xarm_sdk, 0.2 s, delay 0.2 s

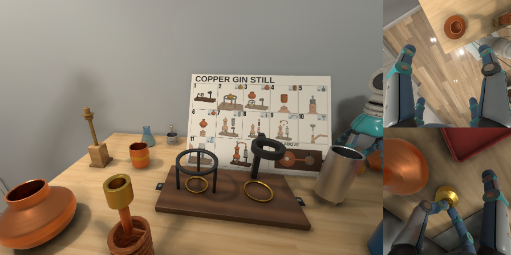R 451 -580 53, -1 -1 -100, 26 96 -1, 4, tips 0 -8 123, 78 0 121, 0 10 124, -75 0 122. L 405 323 366, 0 0 -100, 0 -100 0, 126, tips 0 73 123, 73 0 123, 0 -73 123, -73 0 123. Base. Head -12 24. Camera 167 -19 320, 89 -19 -41, -21 -98 0
right.set_servo_cartesian([450.9, -580.3, 53.4, -179.4, -0.5, 164.7])
right.set_gripper_position(28)
right.move_thumb(0.0, -8.0, 122.7)
right.move_index(77.7, 0.0, 121.2)
right.move_middle(0.0, 9.6, 123.6)
right.move_ring(-75.1, 0.0, 122.1)
left.set_servo_cartesian([405.1, 322.9, 366.2, 180.0, 0.1, 0.0])
left.set_gripper_position(850)
left.move_thumb(0.0, 72.7, 123.1)
left.move_index(72.8, 0.0, 123.1)
left.move_middle(0.0, -72.8, 123.1)
left.move_ring(-72.8, 0.0, 123.1)
base.move(0.0, 0.0, 0.0)
head.move(-12.0, 24.1)

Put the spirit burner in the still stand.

right.set_servo_cartesian([451.3, -580.3, 71.0, -179.4, -0.4, 164.7])
right.set_gripper_position(0)
right.move_thumb(0.0, 13.4, 107.1)
right.move_index(77.6, 0.0, 121.3)
right.move_middle(0.0, -20.8, 98.5)
right.move_ring(-75.0, 0.0, 122.2)
left.set_servo_cartesian([405.1, 323.1, 366.1, 180.0, 0.0, 0.0])
base.move(-0.1, 0.0, 0.0)
